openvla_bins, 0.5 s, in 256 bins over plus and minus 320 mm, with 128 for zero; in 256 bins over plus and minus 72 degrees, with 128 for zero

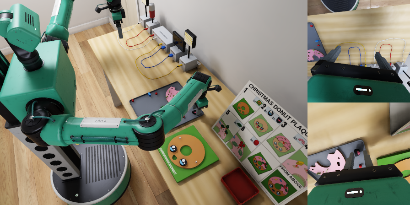R 220 38 1099, 5 63 77, 33 72 -61, 30. L -193 -410 1212, 6 63 77, -21 -75 63, 110. Base. Camera 925, -6 -63 -77

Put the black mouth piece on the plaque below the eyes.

129 132 131 128 130 131 69 128 128 128 128 128 128 255 128 128 128
